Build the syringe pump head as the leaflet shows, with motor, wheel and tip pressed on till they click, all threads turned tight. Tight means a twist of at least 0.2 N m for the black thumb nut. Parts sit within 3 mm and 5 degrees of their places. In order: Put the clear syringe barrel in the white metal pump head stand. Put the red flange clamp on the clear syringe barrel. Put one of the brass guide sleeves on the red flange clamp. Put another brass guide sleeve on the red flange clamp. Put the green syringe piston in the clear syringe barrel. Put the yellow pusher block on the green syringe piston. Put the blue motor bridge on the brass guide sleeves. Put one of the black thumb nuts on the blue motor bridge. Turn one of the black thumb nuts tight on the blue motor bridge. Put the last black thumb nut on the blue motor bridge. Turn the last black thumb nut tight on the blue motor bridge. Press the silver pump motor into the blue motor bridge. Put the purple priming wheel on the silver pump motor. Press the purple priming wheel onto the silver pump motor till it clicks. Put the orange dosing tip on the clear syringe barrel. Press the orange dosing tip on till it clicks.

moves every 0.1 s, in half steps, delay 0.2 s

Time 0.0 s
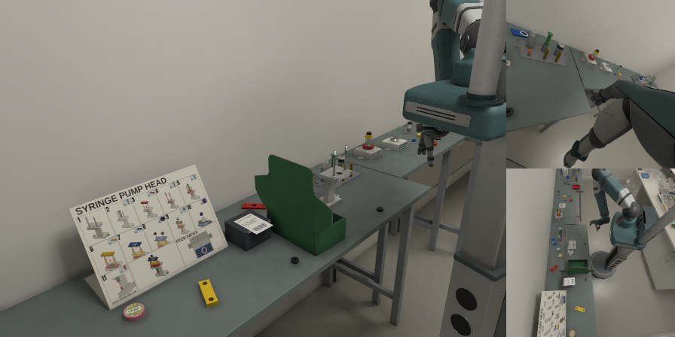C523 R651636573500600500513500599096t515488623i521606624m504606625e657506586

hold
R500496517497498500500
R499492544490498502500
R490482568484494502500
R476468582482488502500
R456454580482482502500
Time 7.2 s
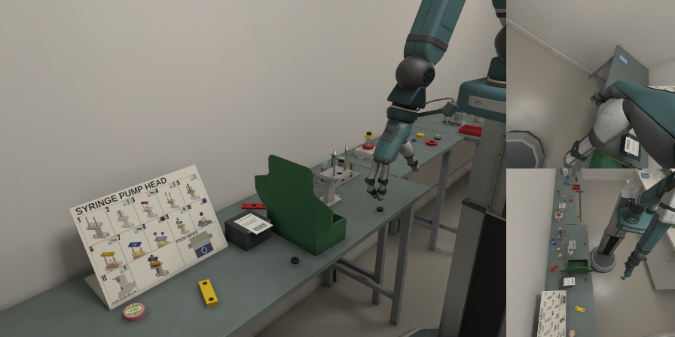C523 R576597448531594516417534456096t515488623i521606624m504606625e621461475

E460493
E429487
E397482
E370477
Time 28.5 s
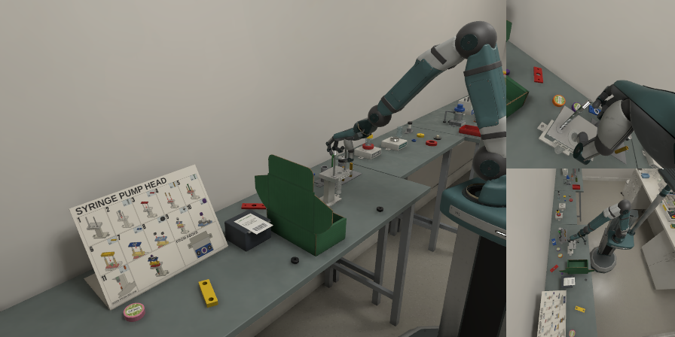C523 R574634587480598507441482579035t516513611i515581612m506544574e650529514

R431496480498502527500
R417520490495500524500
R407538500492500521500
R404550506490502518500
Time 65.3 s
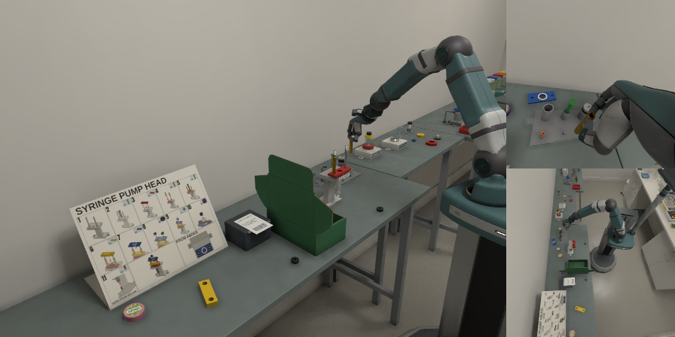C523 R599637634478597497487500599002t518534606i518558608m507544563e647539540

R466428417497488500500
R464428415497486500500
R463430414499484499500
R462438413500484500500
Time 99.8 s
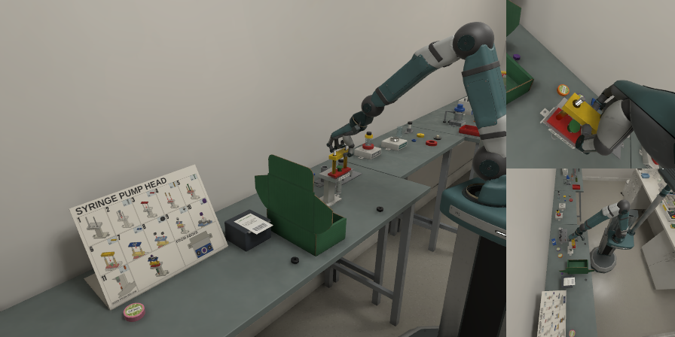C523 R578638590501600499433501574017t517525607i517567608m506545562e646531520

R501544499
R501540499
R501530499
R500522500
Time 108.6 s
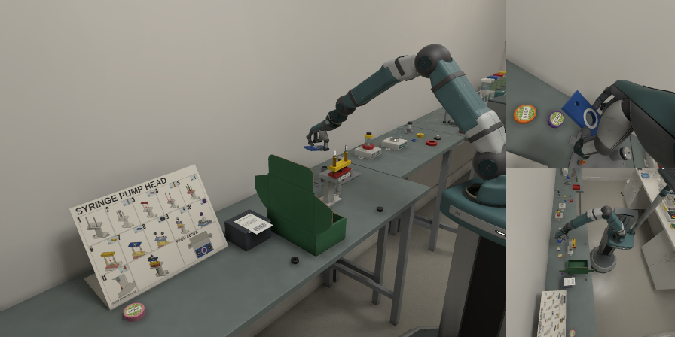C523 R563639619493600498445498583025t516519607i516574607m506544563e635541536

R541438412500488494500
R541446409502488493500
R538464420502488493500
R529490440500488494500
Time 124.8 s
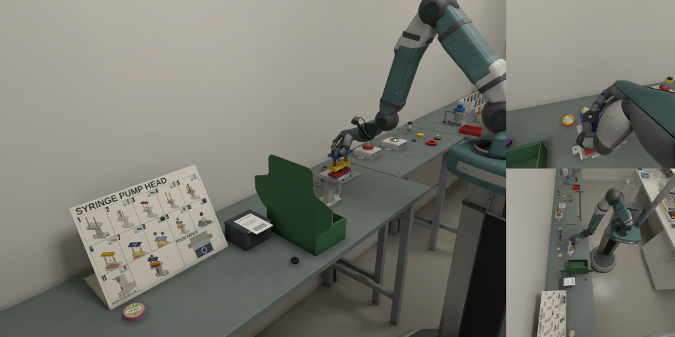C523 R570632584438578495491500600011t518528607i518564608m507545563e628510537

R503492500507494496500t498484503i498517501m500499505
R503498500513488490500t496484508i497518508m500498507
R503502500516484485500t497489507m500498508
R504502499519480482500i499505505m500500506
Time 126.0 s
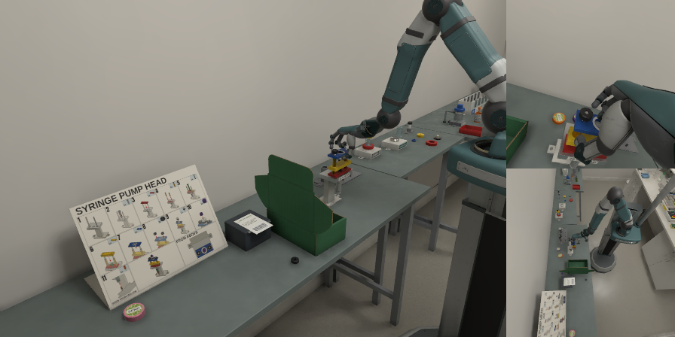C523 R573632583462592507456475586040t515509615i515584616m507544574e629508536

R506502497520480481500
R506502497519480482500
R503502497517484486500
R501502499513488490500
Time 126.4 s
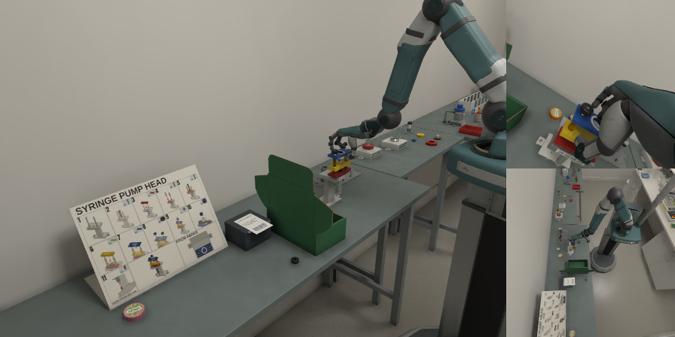C523 R575633583474595516440471574040t515509615i515584616m507544574e629508535

R501502499506494495500
hold
hold
hold
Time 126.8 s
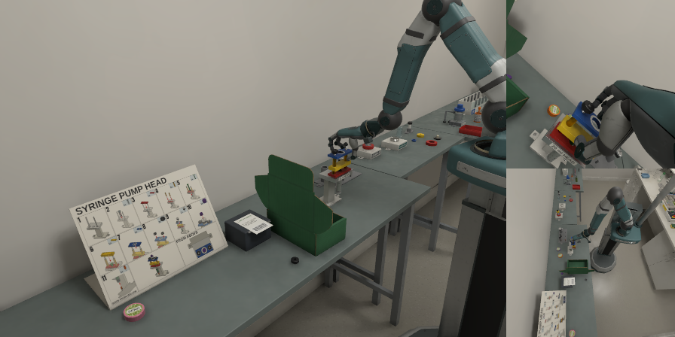C523 R576633583478595522433469567040t515509615i515584616m507544574e629509535

R517500489
R535500478500502500500
R535500470
R521500467500498500500
R498502466500494500500
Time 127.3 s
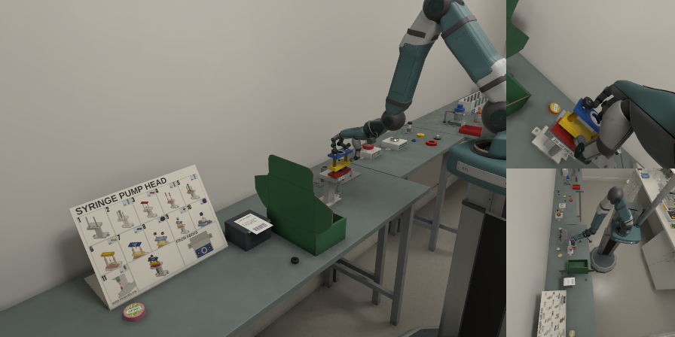C523 R580633580478595522433469568040t515509615i515585617m507544574e630507534

R477500470500490500500
R464502482499490499500
R453502497499492499500i501502501
R458504517i501505501
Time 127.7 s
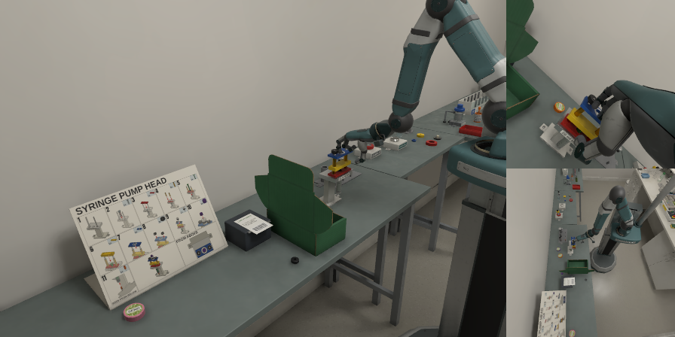C523 R580633574477595521431469565038t515509615i514581616m507544574e629507532

R472504532500502500500i500506501
R500502535500506500500i500506501
R520500530500508500500i499505500
R536500518500510500500
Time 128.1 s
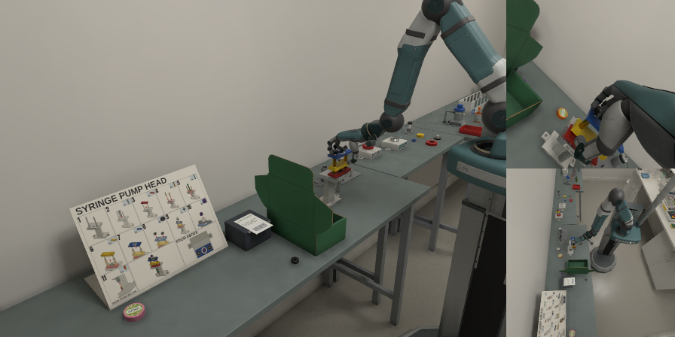C523 R573634577477595521430469564039t515509615i516584617m507544574e628508534

R545500504500508500500
R539498486i499495500
R525498471500500500500i500493500
R501500466500494500500i500492500
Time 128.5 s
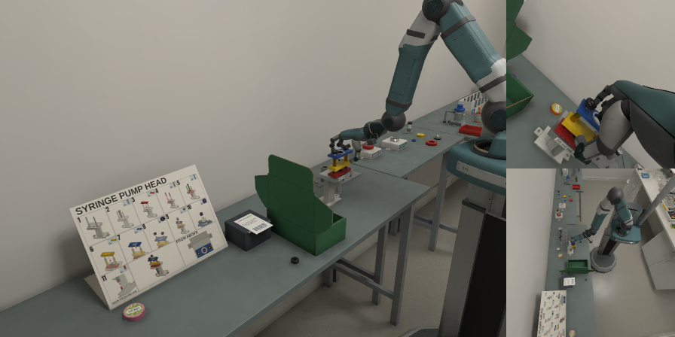C523 R580634580478595522433469567043t515509615i515591617m507544574e630507534

R480502470500492500500i501493499
R461502482500490500500i502496500
R453502497499492499500
R460504516499496499500i501504501
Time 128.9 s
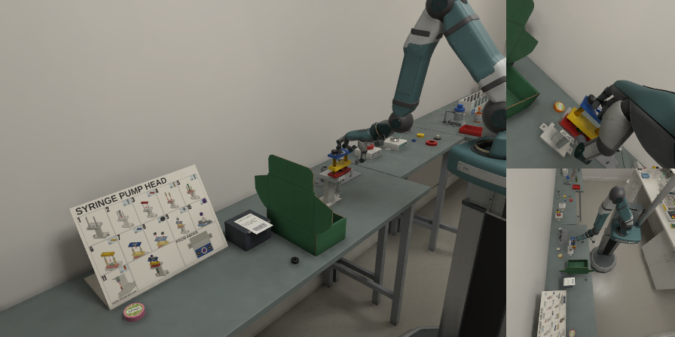C523 R580633574477595521431469565038t515509615i514581616m507544574e629507533

R475504529499500499500i500506501
R499502534500506500500i499507501
R517500533500508500500i499506501
R520500530500508500500i498504500
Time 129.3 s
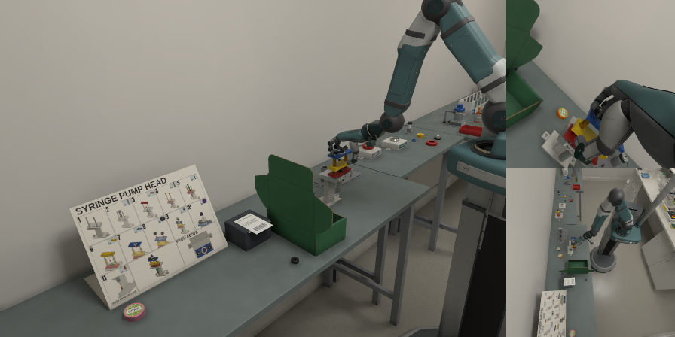C523 R573634577477595521429469564038t515509615i517581616m507544574e627508534

R515500525499506501500i498500500
Ri498498499
R503500506500502500500i499498499
Ri500498500
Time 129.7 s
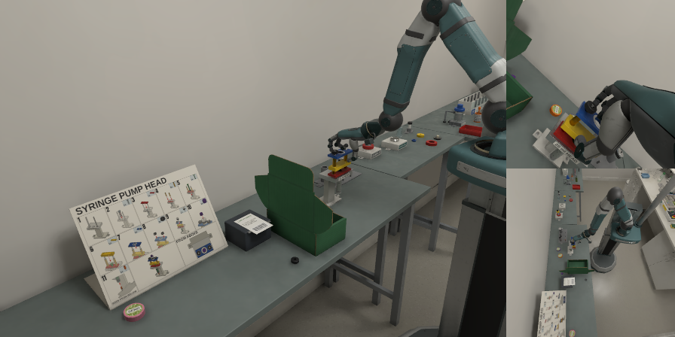C523 R576634583478595522433469567041t515509615i515587617m507544574e629509535

hold
R501500499i501499500
R516500491
R530500480500502500500
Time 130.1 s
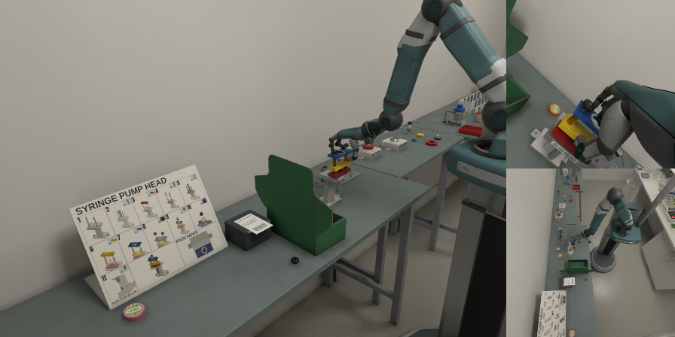C523 R576634583478595522433469567040t515509615i515585617m507544574e629509536

R532500473
R521500467500498500500
R498500466500494500500
R477500470500490500500i500499500
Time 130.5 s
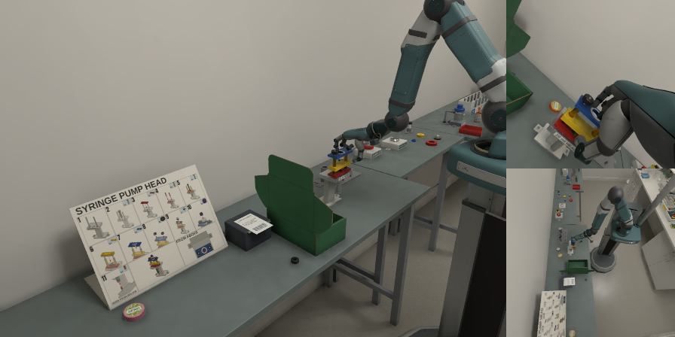C523 R582634579478595522434469568040t515509615i515585616m507544574e630507534

R462502483500490500500i501500501
R453502500499492499500
R458504517499496499500i501504501
R474504530499500499500i500506501
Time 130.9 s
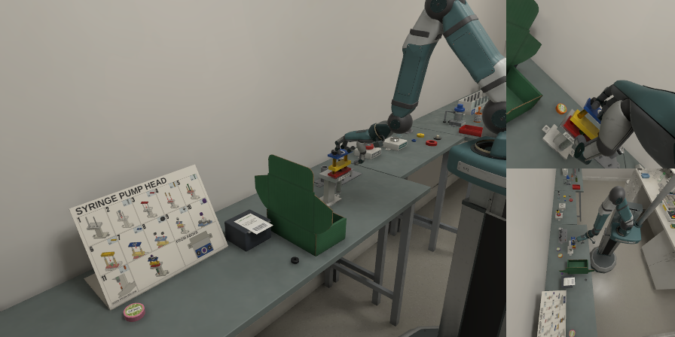C523 R578634574477595521430468564037t515509615i515580616m507544574e628508532

R499502534500506500500i499506500
R522498532500510500500i499505500
R538500520500510500500i498503500
R545500504500508500500i498499500
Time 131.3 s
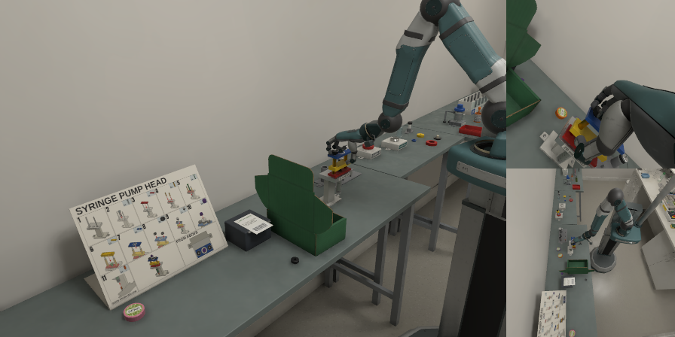C523 R574634579477595521430469565041t515509615i517587617m507544574e628509534

R539500486i498495500
R522500471500500500500i499493500
R500500467500494500500i500494500
R478500471500492500500i501496499
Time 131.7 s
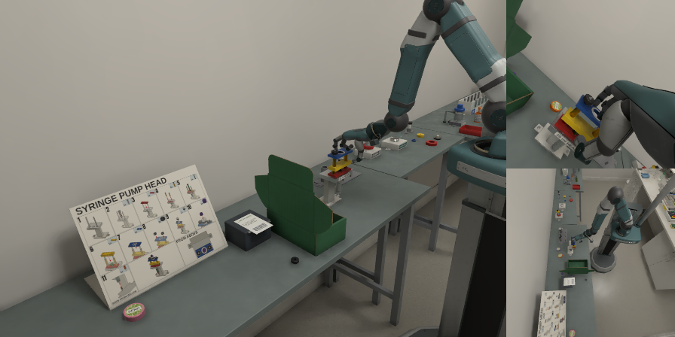C523 R581634579478595522433469568041t515509615i514588617m507544574e630507534

R462502483500490500500
R453502497500492500500i501501500
R460504516i501504501
R475504532499500499500i500506501
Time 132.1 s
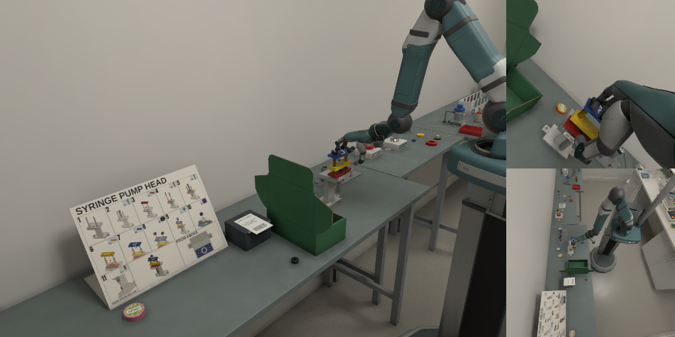C523 R578634574477595521430468564037t515509615i515579615m507544574e628508533

R499502537499506499500i500507501
R520500533500510500500i499506501
R542500521500510500500
R551500504500510500500i498499500
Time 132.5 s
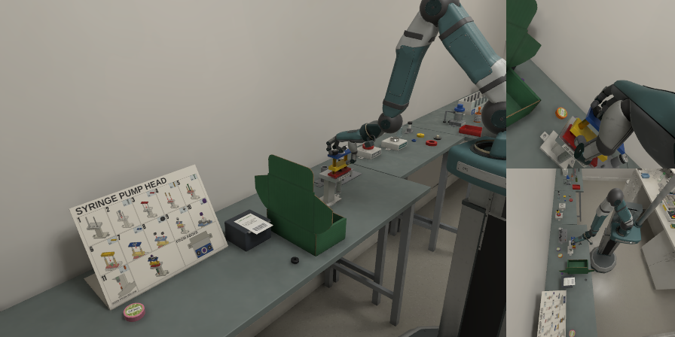C523 R574634579477595521430469565041t515509615i517586617m507544574e628509535

R543500487i498495499
R525500471500500500500i499494499
R497500467500494500500i500497500
R473500471500490500500
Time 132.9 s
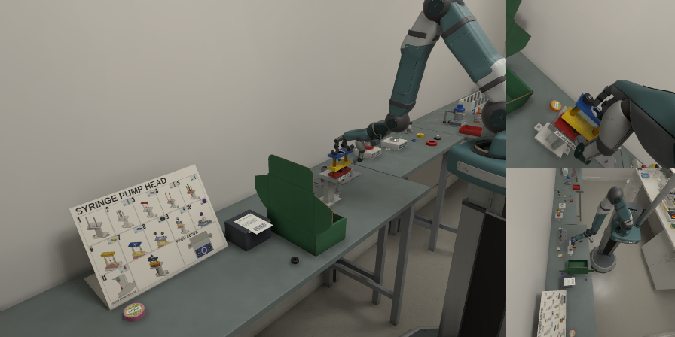C523 R582634579478595522434469568041t515509615i514587617m507544574e630508535

R457500483500490500500i501499500
R448502497499490499500
R454504516499496499500i501505500
R472502532i500506501
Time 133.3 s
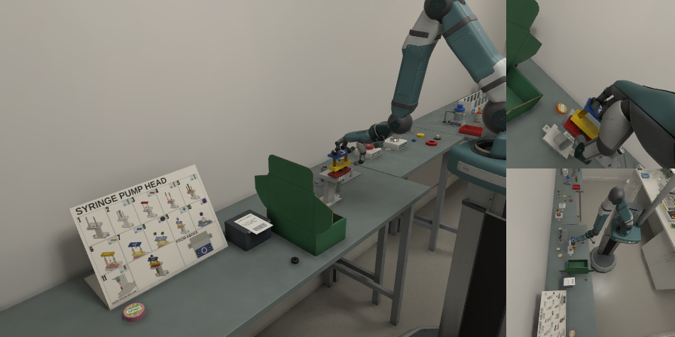C523 R577634573477595521430468564037t515509615i515580616m507544574e627508533

R502498534500506500500i500502500
R526498531500510500500
R543500517500510500500i500499500
R552500503500510500500i499497500
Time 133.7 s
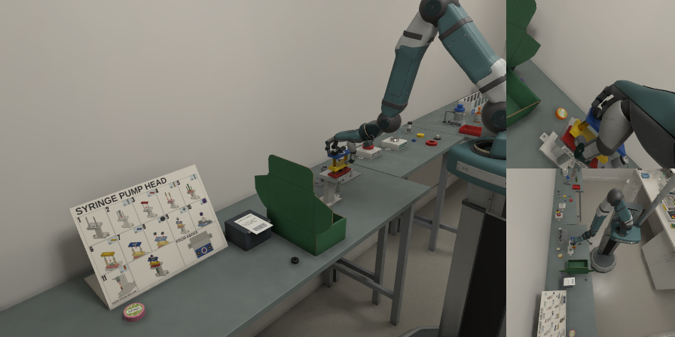C523 R574634579477595521430469565040t515509615i516586617m507544574e628509535

R546500484i499494500
R526498470500500500500i500494500
R497500467500494500500i500499500
R473502471500490500500
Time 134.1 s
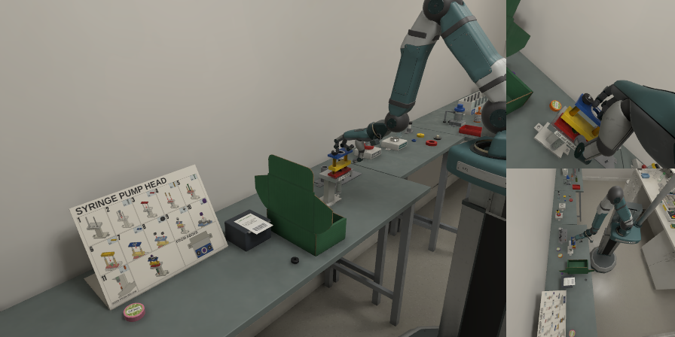C523 R582634579478595522434469568040t515509615i515584617m507544574e630507535

R458502482500488500500
R448502497500490500500
R454502516i501505501
R471502530499500499500i500507501
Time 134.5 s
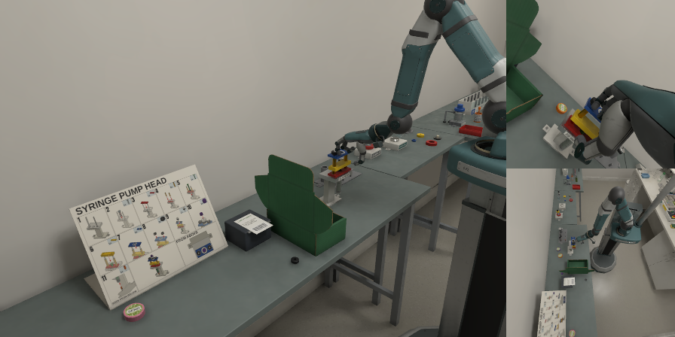C523 R577634573477595521430469564037t515509615i515580616m507544574e627508533

R502500534500506500500i500503500
R523498530500510500500i500500499
R525500526500508500500i500499500
R515500522500506500500i499497500
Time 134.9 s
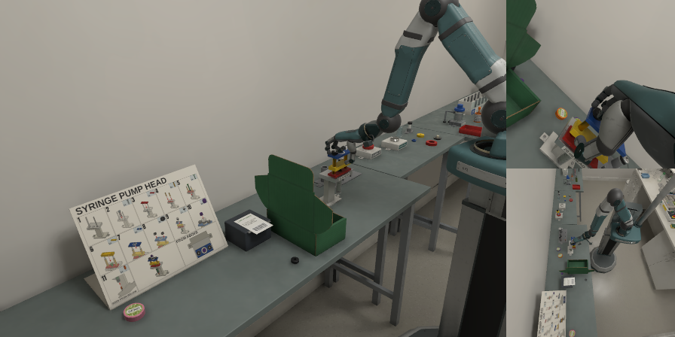C523 R574634579477595521431469565041t515509615i515586617m507544574e627509535

R507500513i499496500
Ri500499500
hold
R501500501
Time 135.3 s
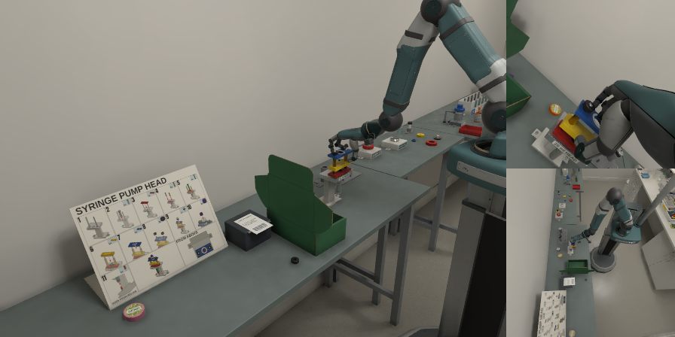C523 R576634583478595522433469567039t515509615i515584617m507544574e628509536

hold
hold
R487498498500498500500
R476498495500496500500
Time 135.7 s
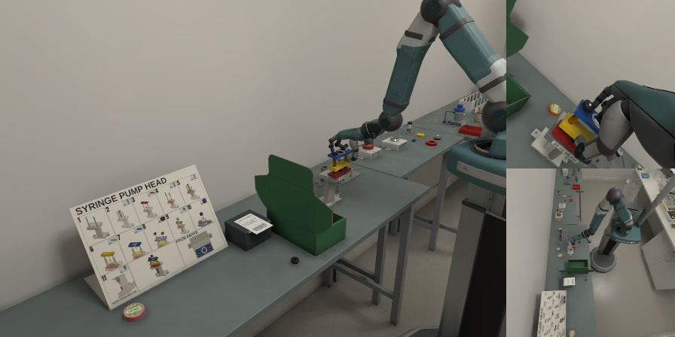C523 R576634583478595522433469567039t515509615i515584617m507544574e628509536

R474498484500492500500
R477500472500492500500
R490500466500492500500
R502500468
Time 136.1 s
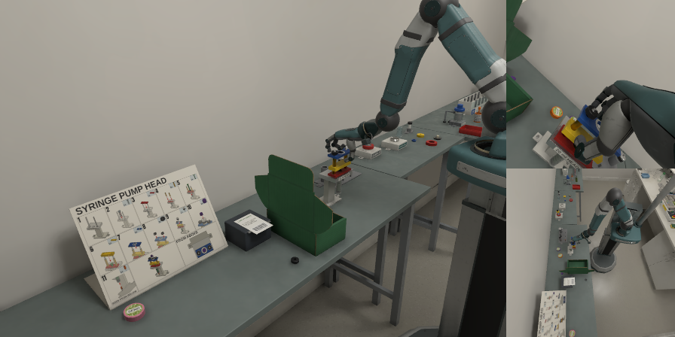C523 R572634581478595521430469565039t515509615i515584617m507544574e627509534

R513500485
R518500499500504500500
R517500509
R511500512500504500500
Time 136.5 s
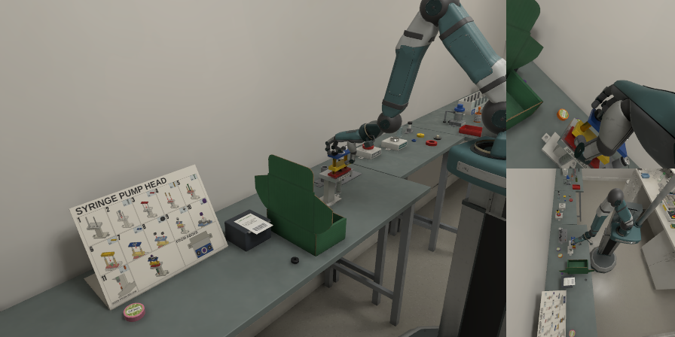C523 R573634576477595521429469563039t515509615i515584617m507544574e627509533

R510500513500504500500
R511498514
R512500516499504501500i497498499
R512500513499506501500i497496499
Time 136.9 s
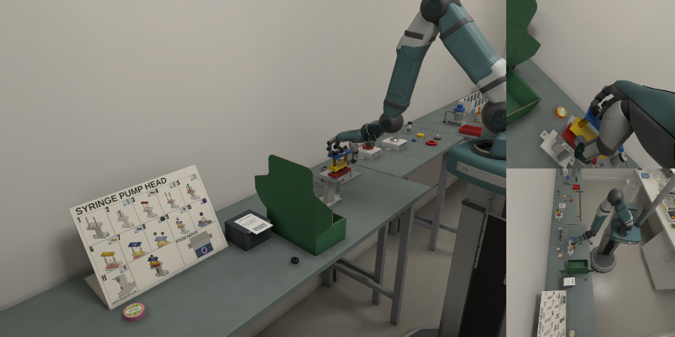C523 R574634577478595521430469564041t515509615i518586617m507544574e627509534

hold
R511498506i496493499
Ri496492499
hold
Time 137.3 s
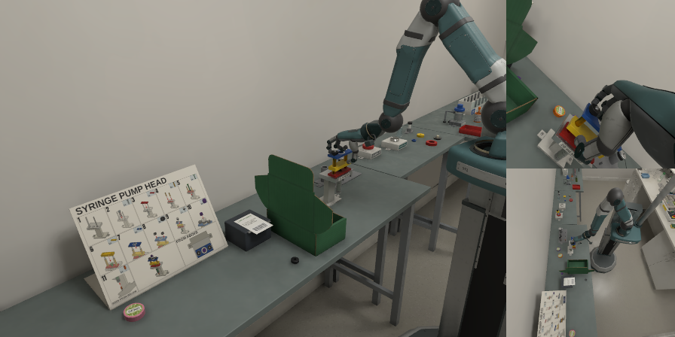C523 R575634579478595521431469565042t515509615i518589617m507544574e628509534

Ri496491499
R513500502i496490499
R520500501i497489498
R521498499499504501500i497488498
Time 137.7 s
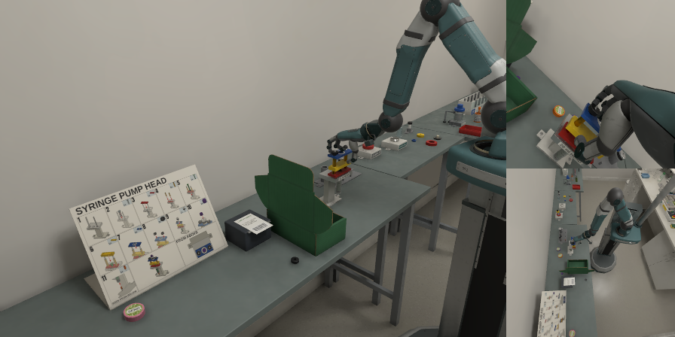C523 R575634579478595521431469565042t515509615i515589617m507544574e628509534

Ri498486498
Ri499484498
Ri499483498
Ri500482498
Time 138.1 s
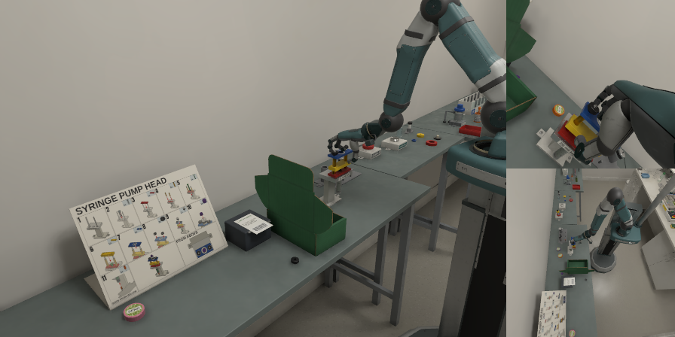C523 R575634579478595521431470566043t515509615i514591616m507544574e628508534

R511498503i500481498
R502500511i500480497
R497500517i500480497
R495500518i500484497
R499492517
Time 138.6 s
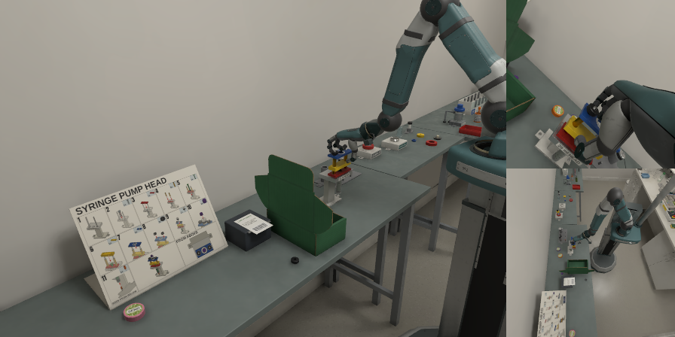C523 R574634581478595521431470566038t515509615i514581616m507544574e628509535

R502480511i500493499
R503476506i499497500
Ri499502500
Ri499510502
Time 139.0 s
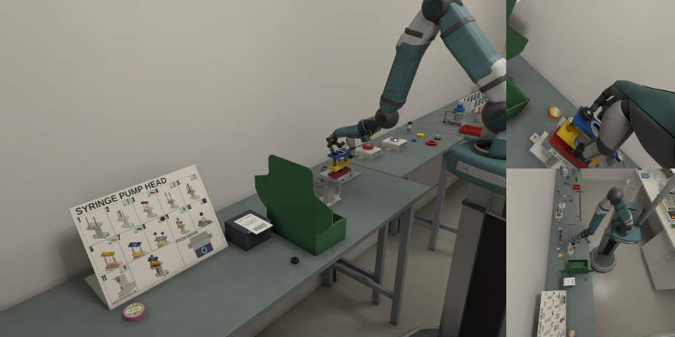C523 R573631584478595521432469567033t515509615i516571615m507544574e629507534

Ri499511502
Ri500509501
R503494500503496497500t501506492i502494491
R507482502509492489500t502509491
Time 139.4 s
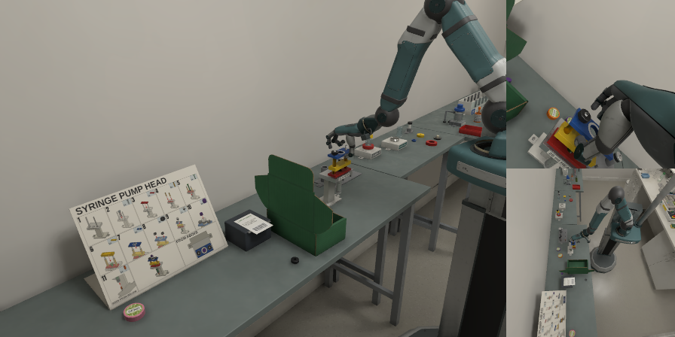C523 R573631584478595521432469567039t515509615i515582617m507544574e630507534

R513472502515486483500t500504498i500499500
R518464499518480478500t501513496i501492497m500500498
R523462498521478475500t500503498i500500498m499500500
R523462498522476474500t500499497i500501496m500500501
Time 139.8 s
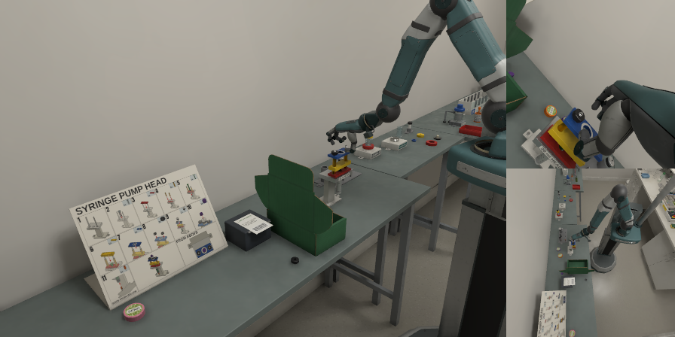C523 R576626584486595529423471557026t516518609i516575611m507544574e634503530

R524464496522476474500t500497499i500502499m500500501
R524464494519476474500
R524464494519476474500
R526464495519476474500
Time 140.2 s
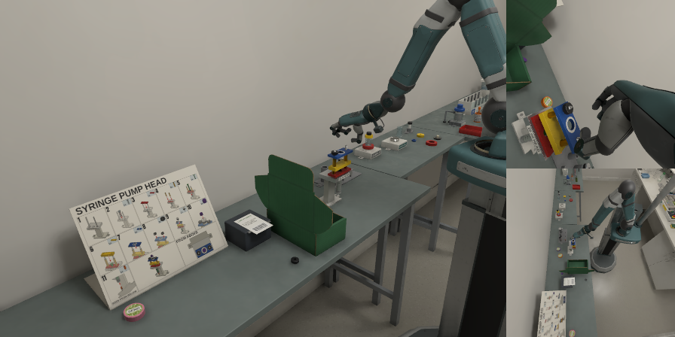C523 R581618584497591542410479539024t516520606i517574607m506544574e641498523

R526466495521476475500
R526466495519478477500
R523470495516480479500
R519476496513484482500
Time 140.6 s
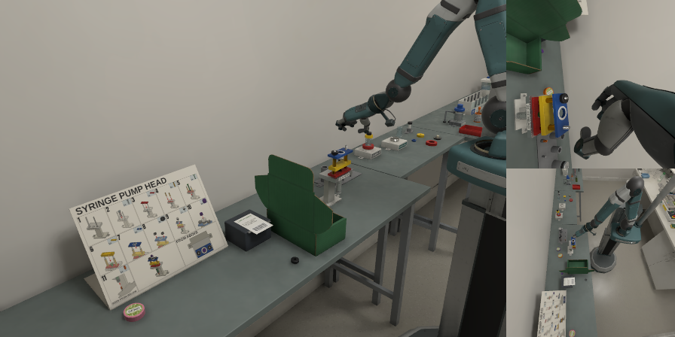C523 R587610583505583555402492520024t516520606i517573607m506544574e649494516

R511486498507488487500
R506494500
hold
R501500501500500500500
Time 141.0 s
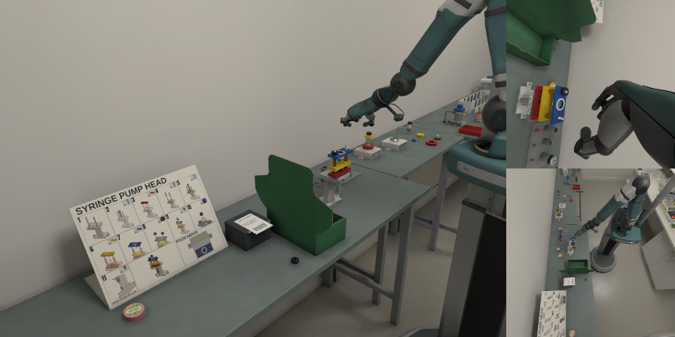C523 R590607583507579561401500511024t516520606i517573607m506544574e652493512

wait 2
B502500501
B510500504
B521500508
B532500512
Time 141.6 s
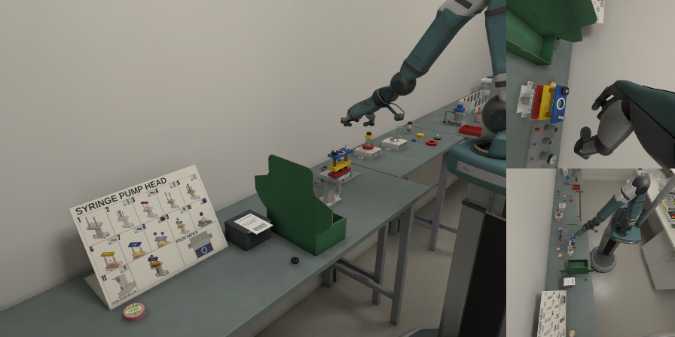C523 R589607583507579561401500511024t516520606i517573607m506544574e651493511

R494500497 B541501515
B550501519
B558501521
B564501522
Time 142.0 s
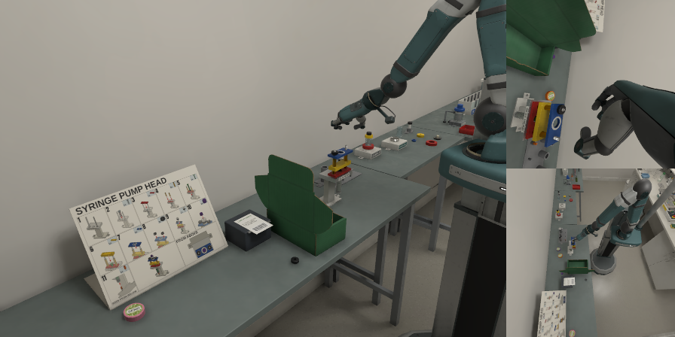C523 R574607572505579561400500507024t516520606i517573607m506544574e637493502

B568502525
R499500498 B569502526
B570502525
B568501524
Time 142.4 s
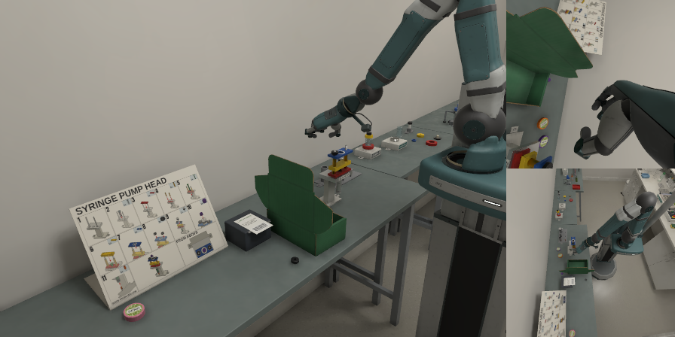C523 R546607551500579561400500500024t516520606i517573607m506544574e614493485

B565501523
B559501522
B553501521
B544501517
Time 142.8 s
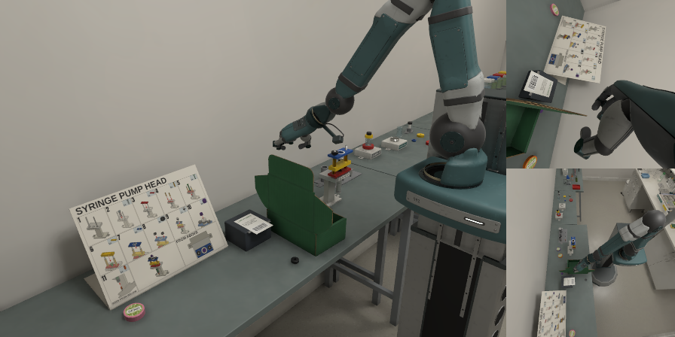C523 R520607527496579561400500494024t516520606i517573607m506544574e592493466

B535501513
B524501508
B513500503
hold
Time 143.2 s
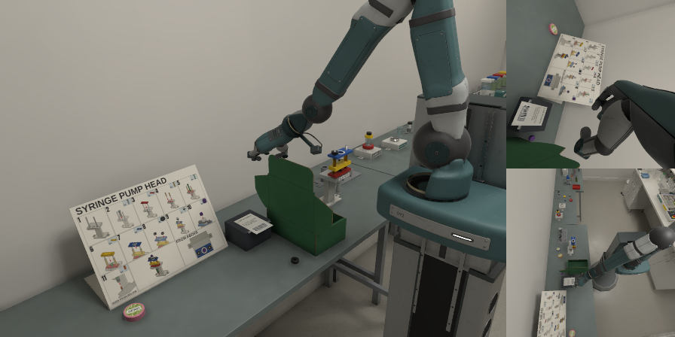C523 R503607510493579561401500489024t516520606i517573607m506544574e580493455

hold
R501500502
hold
hold
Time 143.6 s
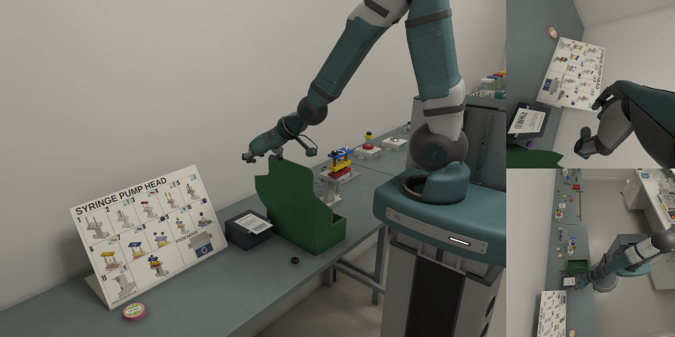C523 R502607510493579561401500489024t516520606i517573607m506544574e580493454

R498528504499500498500
R494560506495500496500
R492588507495502496500
R498602504498502497500
